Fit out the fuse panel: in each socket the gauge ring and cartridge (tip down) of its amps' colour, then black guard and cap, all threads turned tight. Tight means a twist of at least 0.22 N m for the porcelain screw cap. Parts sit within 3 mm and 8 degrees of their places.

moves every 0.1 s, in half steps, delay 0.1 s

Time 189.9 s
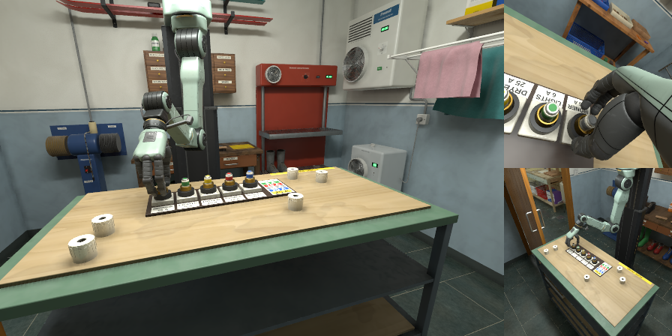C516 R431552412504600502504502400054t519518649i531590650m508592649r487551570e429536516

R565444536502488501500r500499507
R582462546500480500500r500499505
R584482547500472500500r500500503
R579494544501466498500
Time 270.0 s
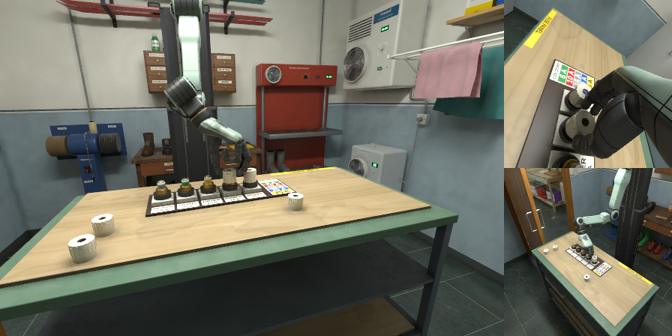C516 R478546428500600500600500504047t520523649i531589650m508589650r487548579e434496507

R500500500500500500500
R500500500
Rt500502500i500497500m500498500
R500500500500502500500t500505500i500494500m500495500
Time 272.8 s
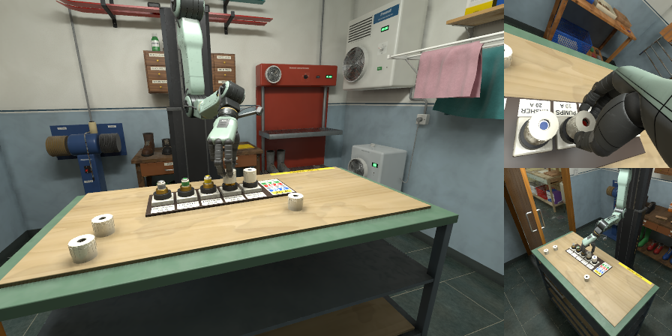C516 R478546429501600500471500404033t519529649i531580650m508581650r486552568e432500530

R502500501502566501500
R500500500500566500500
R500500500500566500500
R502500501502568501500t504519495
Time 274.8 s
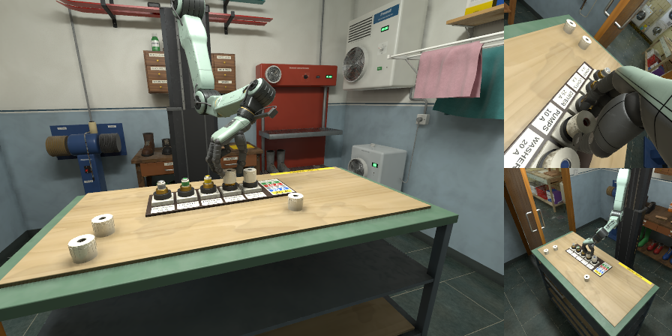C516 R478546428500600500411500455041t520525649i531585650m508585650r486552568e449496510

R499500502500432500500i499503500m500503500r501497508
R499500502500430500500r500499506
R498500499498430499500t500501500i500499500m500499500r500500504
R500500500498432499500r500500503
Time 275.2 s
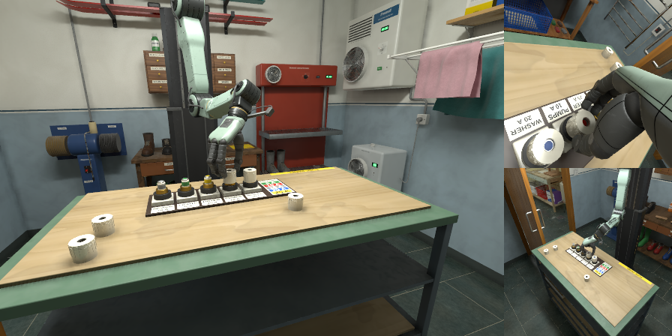C516 R478546429500600501445501416048t520523649i530590650m508590650r486549577e439499522

R500500500498434499500
R500500500498436499500
R499500502499440497500
R499500502501442498500
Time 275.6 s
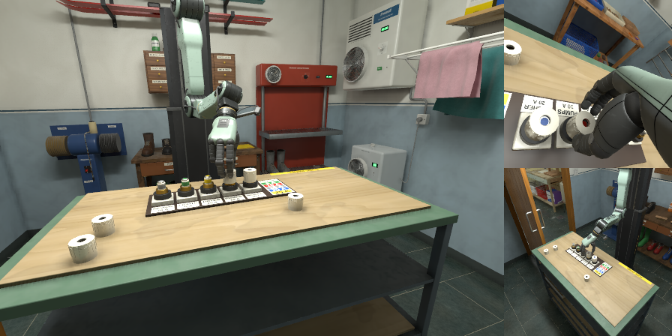C516 R478546429499600500492500400047t520523649i531589650m508590650r487549580e432500531

R500500500500444500500
R500500500498448499500
R500500500499448497500
R498500499501446498500
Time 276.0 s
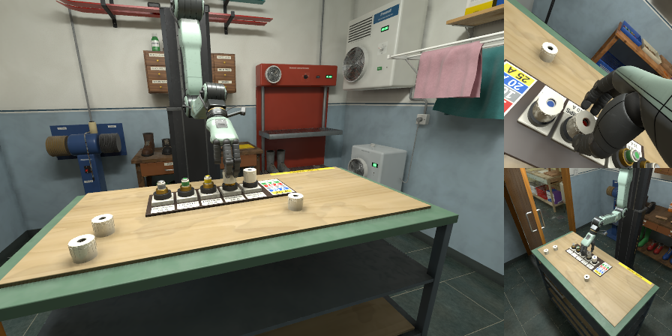C516 R478546429500600500534500406047t520523649i531589650m508589650r487549580e430500534

R499500497500446500500
R501500498500444500500
R500502500500442500500
R498500499500438500500
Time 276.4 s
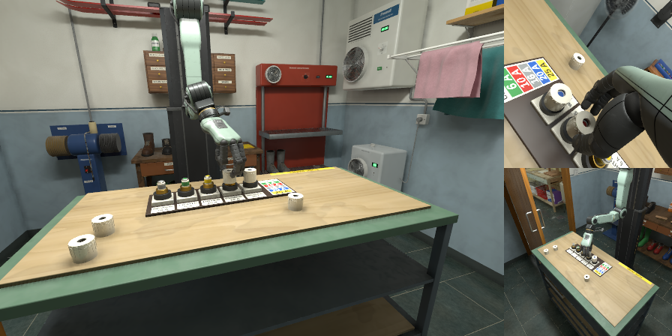C516 R478546429500600500570500429047t520523649i531589650m508589650r487549580e431500530

R497500501500436500500
R500500500502434501500
R500500500502432501500
R500500500502438501500
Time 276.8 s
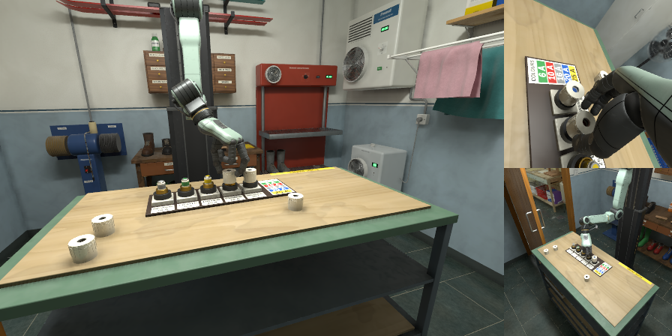C516 R478546429500600499596500471046t520524649i531589650m508589650r487549580e433499519

R498500499502450501500
R500500500502466501500
hold
hold
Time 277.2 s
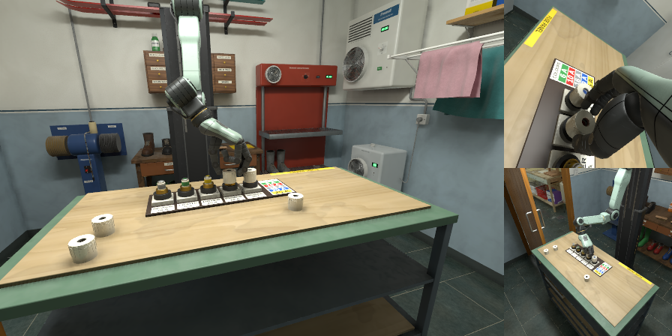C516 R478546428500600500600500504046t520524649i531589650m508589650r487549580e434496507

R499500502500500500500
hold
hold
R500500500500502500500t500503500i500495500m500496500
R500500500500504500500t500505500i500494500m500495500
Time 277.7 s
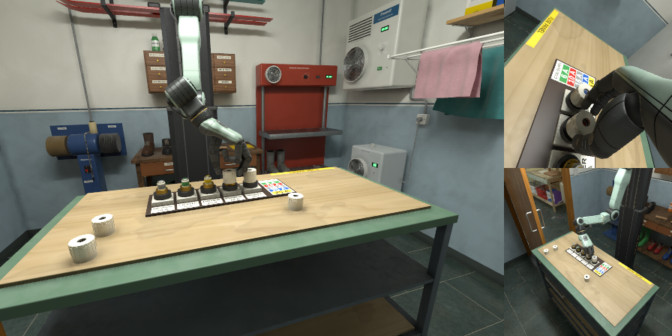C516 R478546429500600500600500504046t520524649i531589650m508589650r487549580e435496507

R500500500500504500500i500494500m500495500
R500500500500504500500t500504500i500493500m500495500
R500500500500504500500t500499500i500497500m500495500
R500500500500506500500i499499499m500495500
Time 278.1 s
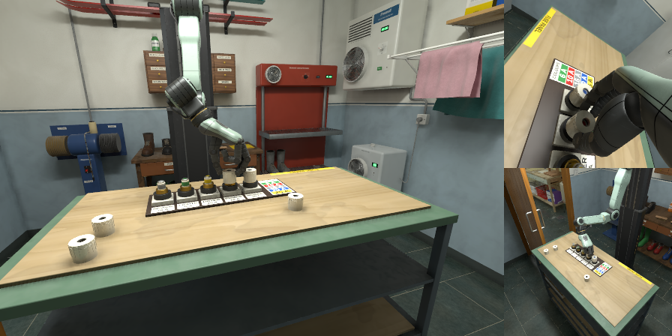C516 R478546429500600500600500501037t520527649i531583651m508584650r487549580e434497508

R500500500500512500500t500505499i499495499m500499499
R500500500500522500500t501514497i499492498m500496498r500500497
R498500499500542500500t502520496i499489498m500493497r500500496
R498500499500560500500t502521495i499489497m500492497
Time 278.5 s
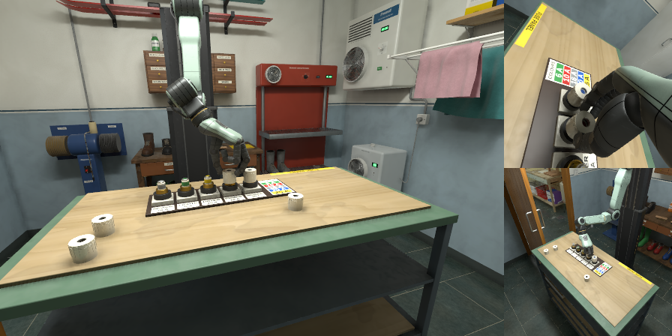C516 R478546429500600500600500491035t519527649i531581650m508582650r487549579e434497511

R500500500500566500500r500500497
R500500500500566500500i498488497r500500497
R500500500498564499500r500500497
R500500500497562501500r500501497
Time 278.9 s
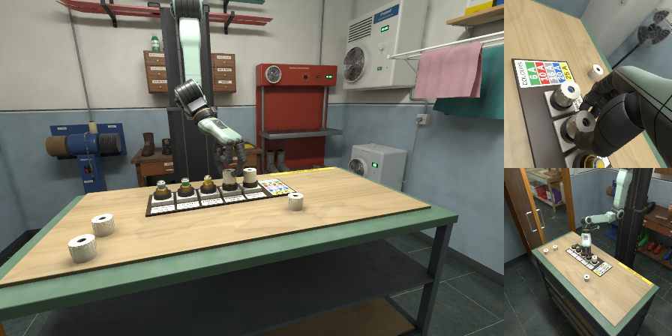C516 R478547429500600501584501446034t519528648i532580650m508582649r487549574e432499524

R500500500499558502500i498489497r500501497
R500500500500554500500
R500500500500554500500t503519495r500501497
R500500500500554500500
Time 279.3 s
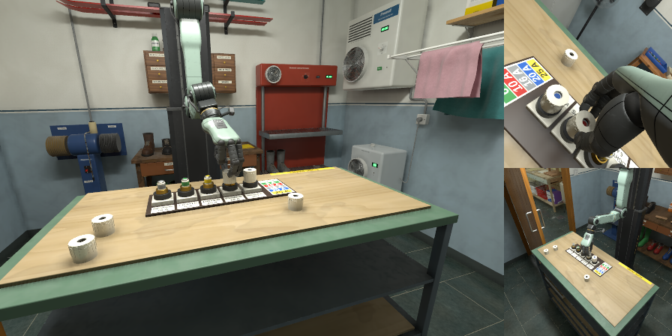C516 R478547429500600500552500414034t519528648i531580650m508582649r487550571e431500532

R500500500500554500500
R500500500499554502500r500501499
R500500500499556502500
R500500500500558500500
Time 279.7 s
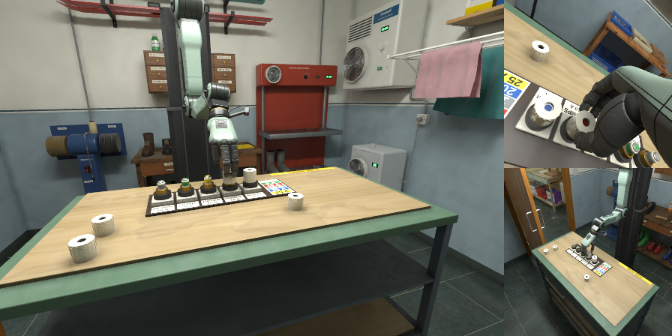C516 R478547429500600500513500401034t519528648i531580650m508582649r487551568e430500534

R500502500500560500500
R500502500500564500500t504519496
R500500500502566501500
R500500500502566501500
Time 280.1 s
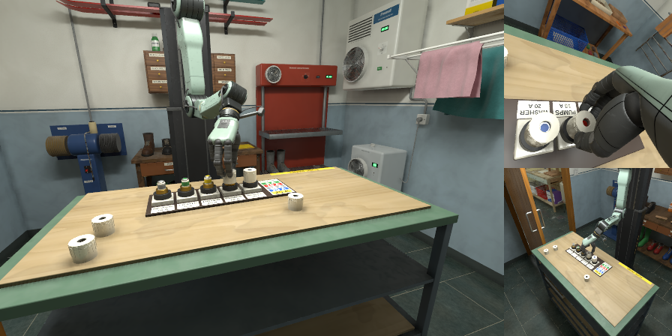C516 R478547429500600499467500406034t519528648i531580650m508582649r487551568e434500528

R500502500502566501500
R500502500502568501500
R500502500500568500500
R500502500501562498500
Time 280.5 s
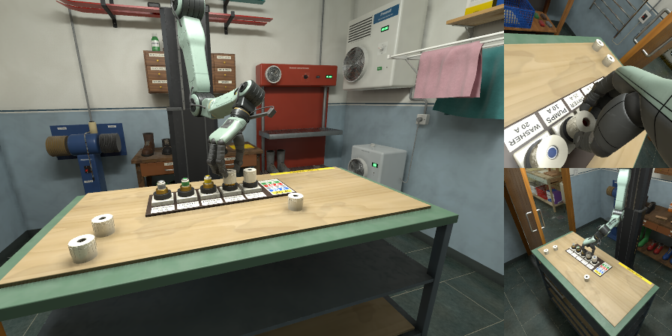C516 R478547429500600499424500435034t520528648i531580650m508581649r487551568e443498518

R500500500503550499500
R500500500502536501500
R500500500502518501500t503518496i498490498
Rt503514497i499492498m500494498r500501499
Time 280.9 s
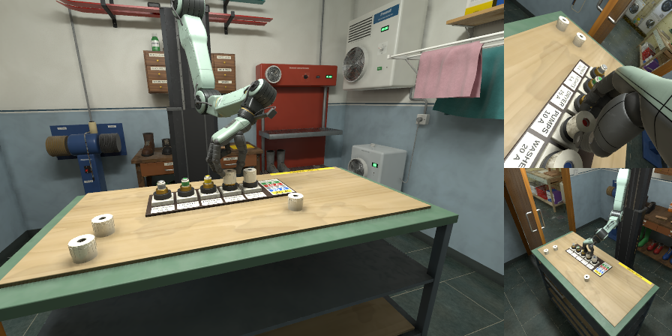C516 R478547429500600499405500469034t520528648i531580650m508581649r487551568e450495509

hold
hold
R501502498500498500500t501508499i499495499m500497499
R501502498500496500500t500501500i500499500m500499500
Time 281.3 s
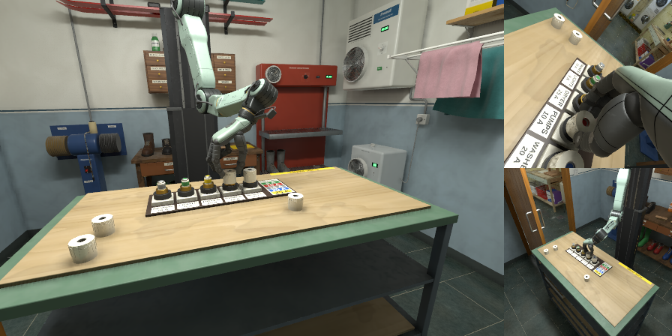C516 R478547429500600500404500470034t520528648i532581650m508582649r486552567e451495508

Rt500499500i500501500m500501500
R502500501500496500500
R502502501500492500500i500501500m500501500
R500502500500484500500t500499500i500501500m500501500
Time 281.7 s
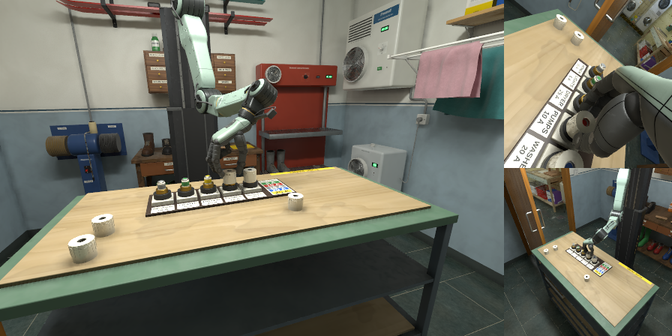C516 R478547429500600500405500468037t520526649i532582650m508583650r486552567e451495509

R501500498500462500500t500496500i499504500m500504500
R500500500500442500500t500494500i499508499m500506500r500498505
R499500502500434500500t500497500i499506499m500504500r500498506
R499498502499432497500t499500500i500502500m500502500r500499506
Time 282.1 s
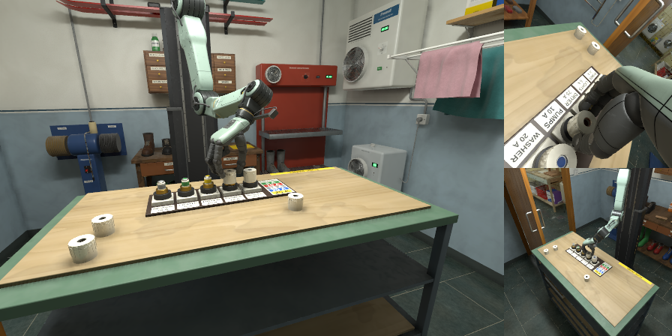C516 R478547428500600500418500443045t520523649i531587650m508587650r487552568e446497515

R500500500499430497500t500502500r500499506
R500500500498432499500t500501500r500499506
R500500500498434499500r500498505
R499500502498434499500
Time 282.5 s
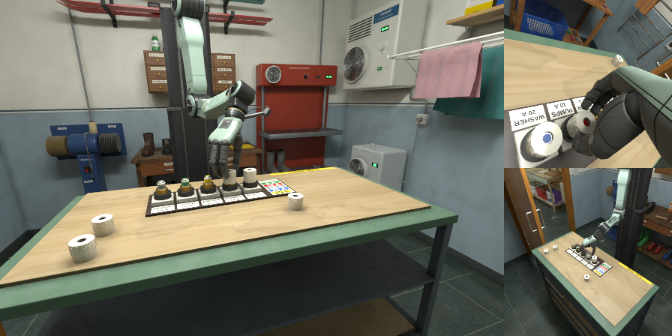C516 R478547429500600501457500410047t520523649i531589650m508589650r487549577e436499526

R497500501498438499500
R498500499498442499500
R501500498498444499500
R500500500500446500500
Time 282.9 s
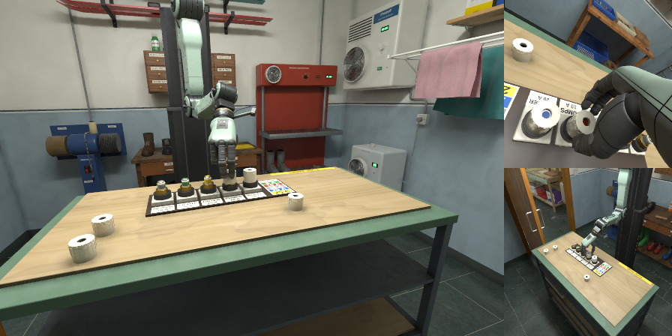C516 R478547429500600500504500400047t520523649i531589650m508589650r487548579e430500533

R500500500501448498500
R500500500501448498500
R498498499500448500500
R498500499500446500500
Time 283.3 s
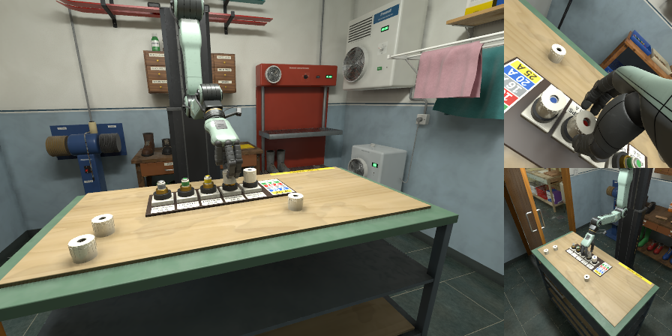C516 R478547429500600500544500410047t520523649i531589650m508589650r487548579e430500533

R500502500500444500500
R500500500500442500500
R500500500500436500500
R500500500500432500500
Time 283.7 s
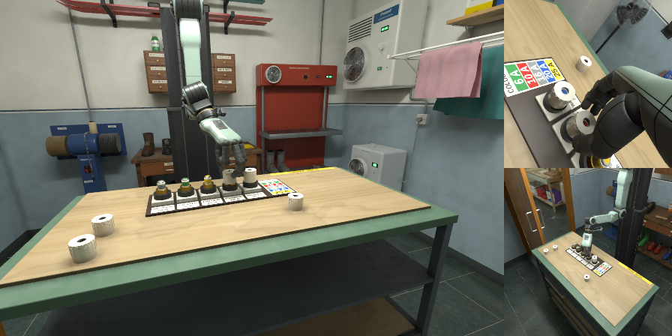C516 R478547429500600500578500437047t520523649i531589650m508589650r487548579e432500527

R498500499502432501500
R498500499502434501500
R500500500503444499500
R500500500503458499500
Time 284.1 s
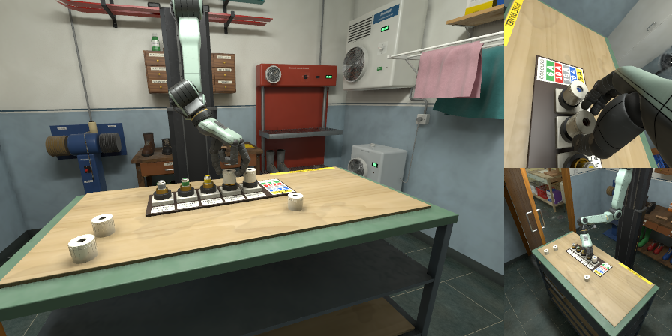C516 R478547429500600499599500484047t520523649i531589650m508589650r487548579e434498513

R500500500502476501500
hold
hold
R500500500500502500500t500502500i500497500m500499500
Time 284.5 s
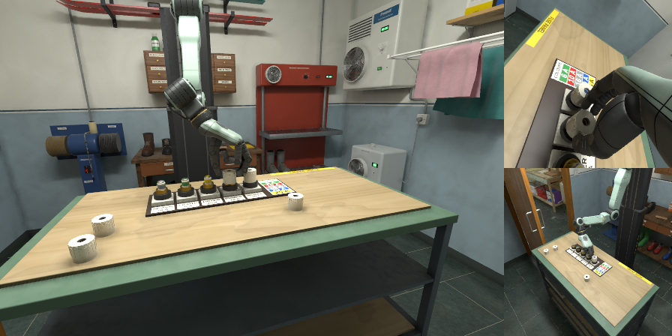C516 R478547428500600500600500504047t520523649i531589650m508589650r487548579e434496507

R500500500500504500500t500505500i500494500m500495500
R500500500500506500500i500494500
Rt500504500i500494500m500495500
R500500500500504500500t500499500i500494500m500495500
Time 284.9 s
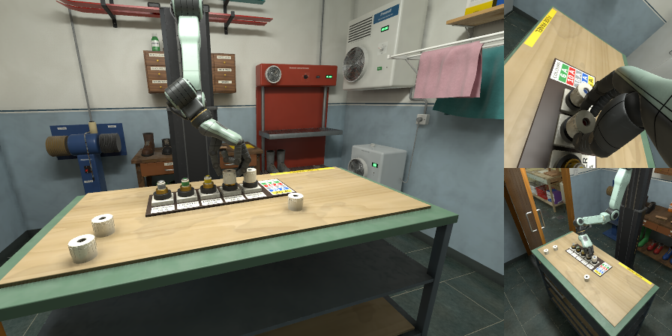C516 R478547428500600500600500502038t520527649i531584650m508585650r487548579e434496507

R500500500500506500500i500499499m500495500
R500500500500512500500t500501500i500497499m499500500
R499500502500522500500t501508499i499494499m500498499r500500499
R499500502500542500500t501515497i499491498m500495497r500500497
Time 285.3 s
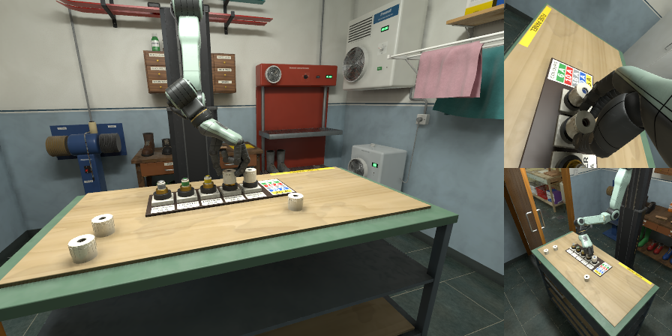C516 R478547429500600500600500496037t519526649i531582650m508581650r487548579e434497509

R500500500500560500500m500494498r500500496
R500500500499566502500t502514497i498491498m500494498
R500498500499566502500t502515497i498491498m500493498r500500497
R500498500498564499500t502517496i498489497r500500497
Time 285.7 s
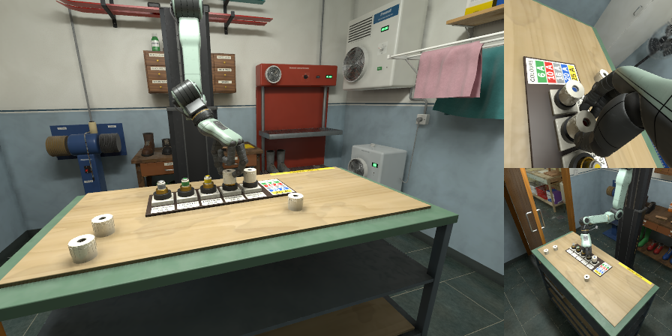C516 R478547429500600501590501457033t519528648i532581650m508581649r487548576e433499521

R500500500498562499500t502518496m500492498r500500497
R499498502497558501500r500501497
R499498502499556502500r500501497
R500500500500554500500
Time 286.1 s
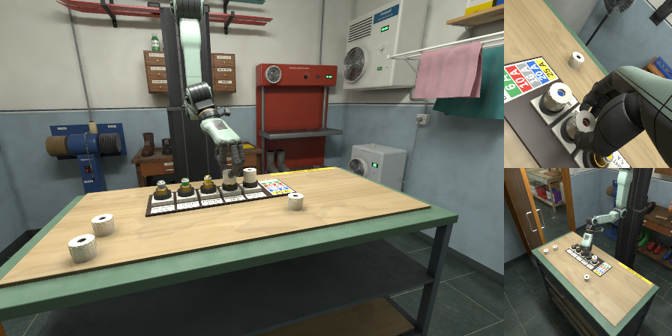C516 R478547429500600500560500420033t519529648i531580650m508581650r487549572e431500531

R500500500500552500500t503518496r500501497
R500498500500554500500
R500498500499554502500
R500498500499554502500r500502499
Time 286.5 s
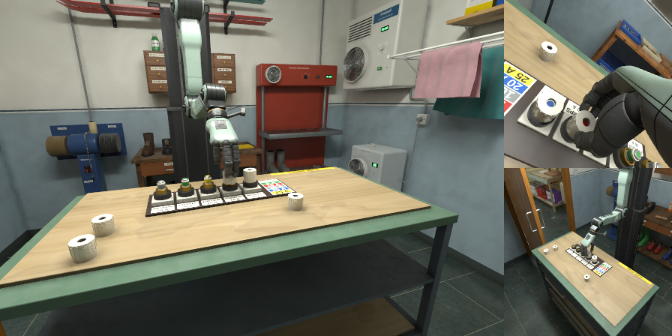C516 R478547429500600500523500403033t519529648i531580650m508581650r487550568e430500534

R500498500500558500500
R500498500500562500500
R500498500500564500500
R502498501500566500500
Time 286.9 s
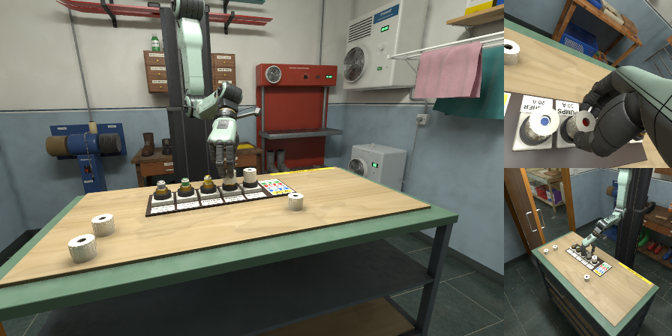C516 R478547429500600500478500402033t519528649i531580650m508581650r487552567e432500530

R502498501502566501500
R500498500502566501500
R500498500500566500500
R502498501501566498500
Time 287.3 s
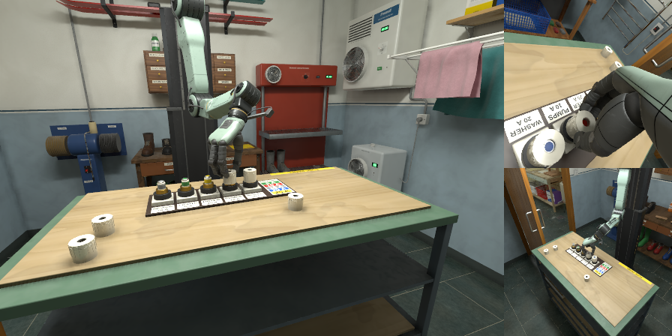C516 R478547429500600500434500425033t519528649i531580650m508581650r487552567e440499521

R502498501503564499500
R501498498503552499500
R501498498502536501500
R502498501502518501500
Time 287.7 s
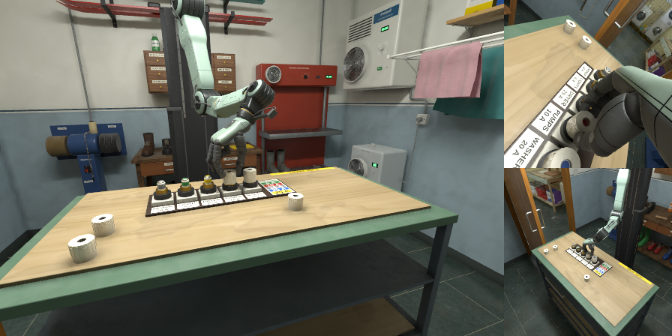C516 R478547429500600499407500463033t519528649i531580650m508581650r487552567e449495510

hold
R500498500
hold
Rt502511498i499493499m500495499
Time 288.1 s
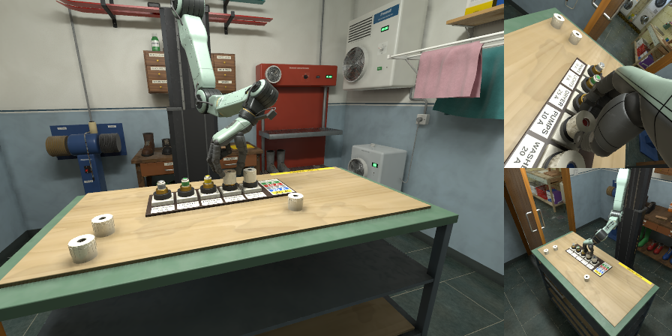C516 R478547429499600500404499471033t519529649i531580650m508581650r487552567e451495508

R500498500501498498500t500502500i500499500m500499500
R500498500501496498500t500499500i500501500m500501500
R500498500500496500500
R500500500500494500500t500499500i500501500m500501500
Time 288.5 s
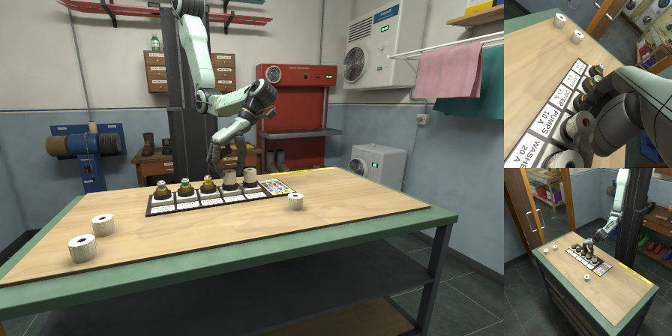C516 R478547429500600500405500469036t519527649i532582650m508582650r487552567e451495508

R500500500500490500500
R500500500500480500500t500496500i500504500m500504500
R500500500500456500500t500495499i499506499m500508499r500498505
R500500500500438500500t500497500r500499506
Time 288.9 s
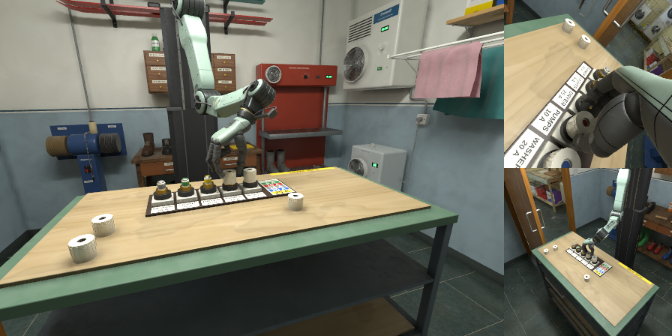C516 R478547428500600500410500456041t519525649i532585650m508585650r487552567e449495510

R499500502498432499500i499503500m500503500r500499506
R499500502498432499500t500501500r500499506
R499500502500432500500m500499500r500499505
R500500500500432500500r500498505
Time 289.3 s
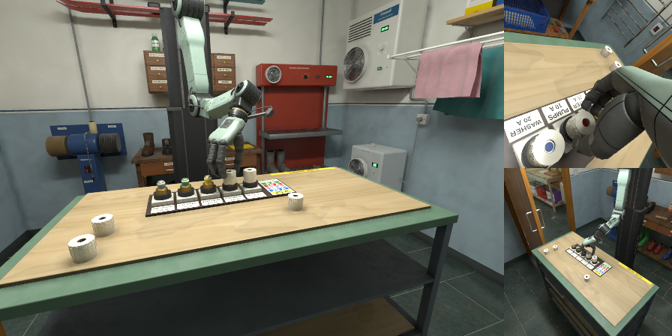C516 R478547429499600500444500417047t519523649i531589650m508590650r487550576e440499521

R500502500499434497500r500499503
R500502500499436497500
R499500502498438499500
R499500502498442499500
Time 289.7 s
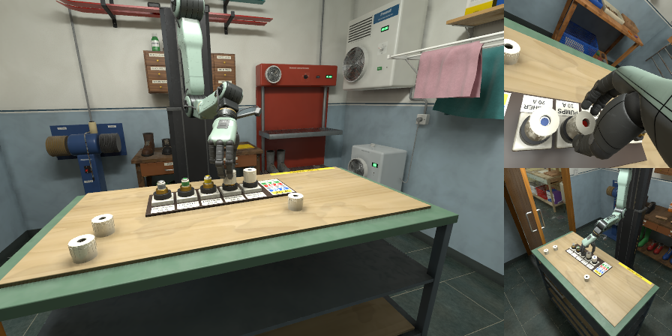C516 R478547428499600501491501400047t519523648i531589650m508589650r487548580e432500530

R500500500499444497500
R500500500501446498500
R500500500500448500500
R501500498498448499500
